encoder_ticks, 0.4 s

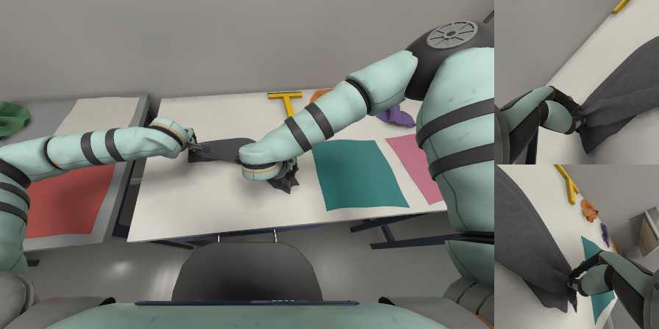R joints 108 33 -107 121 -141 120 -70, 377 -118 850, -18 -19 -96, 70 -71 1, 0, tips 16 39 103, 18 50 106, 2 40 102. L joints 63 61 -64 126 68 -104 121, 481 179 850, 0 0 -100, -99 -17 0, 0, tips 15 -38 102, 18 -49 105, 6 -46 104. Torso joints 203. Base. Head 0 50. Camera 159 1 1306, 50 0 -87, 0 -100 0
3280,2420,832,3427,444,3415,1255,0,16,39,103,18,50,106,2,40,102,2766,2742,1323,3481,2821,870,3426,0,15,-38,102,18,-49,105,6,-46,104,203,0,0,2048,2048,2617

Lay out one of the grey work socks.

3276,2443,792,3510,341,3342,1451,0,19,71,81,16,21,91,4,34,98,2753,2735,1317,3471,2794,882,3421,0,18,-68,83,16,-23,92,5,-36,98,201,0,0,2048,2048,2617
